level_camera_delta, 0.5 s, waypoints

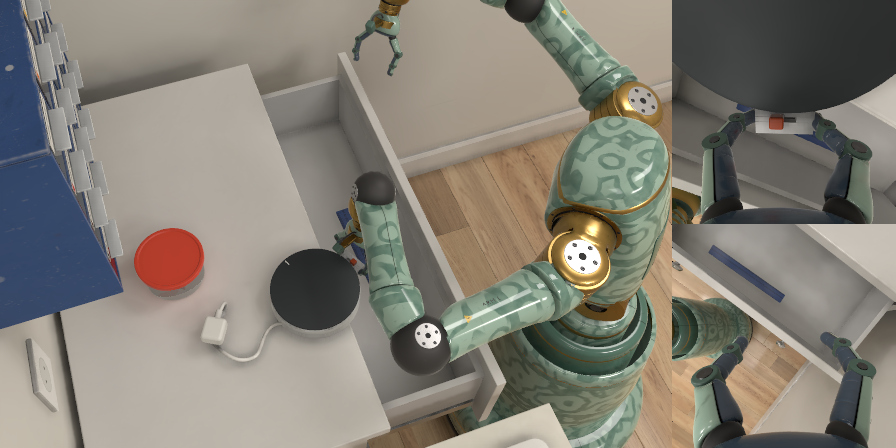R 67 1029 971, -24 89 -40, -86 0 51, 58, tips 0 -35 97, 0 34 97. L 25 1156 633, -19 97 -18, -70 0 72, 37, tips 0 25 95, 0 -23 96. Camera 1357, 0 85 52, 100 0 0

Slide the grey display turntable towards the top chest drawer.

R500500500500500500501t500500500i500500500 L478499572500477500485t500464481i500545464
